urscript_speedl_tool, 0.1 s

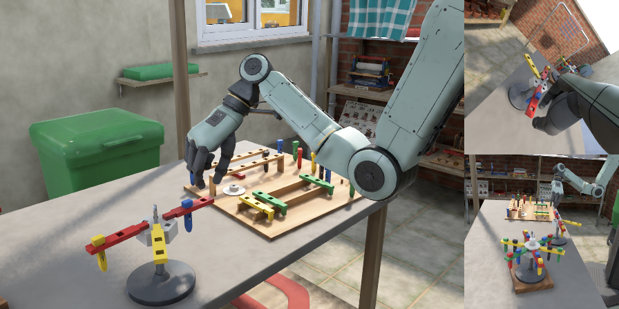R -58 379 874, -13 98 11, -77 -3 -64, 11, tips 20 35 149, 20 78 150, 8 52 90, -13 49 80. Base. Camera 582, -1 34 94, 100 2 0

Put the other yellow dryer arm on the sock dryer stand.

speedl(in_tool([-0.005, -0.227, 0.048, 0.03, -0.16, 0.03]), a=5)
rq_move(229)
set_thumb([0.000, 0.000, 0.000])
set_index([0.000, 0.000, 0.000])
set_middle([0.000, 0.000, 0.000])
set_ring([0.000, 0.000, 0.000])
set_base([0.000, 0.000, 0.00])
